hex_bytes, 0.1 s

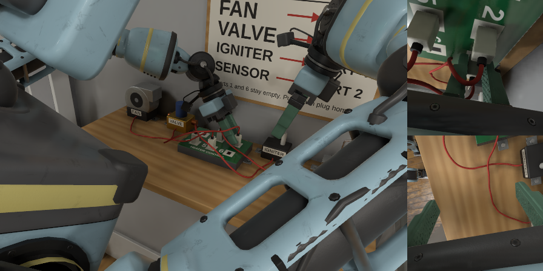R 180 257 534, -28 95 15, 48 0 88, 100. L 104 391 688, 50 82 -27, 48 1 88, 19. Base. Camera 433, 2 49 87, 100 -5 0

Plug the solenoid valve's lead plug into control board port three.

800800800800800800178800800800800800800BA8800800800
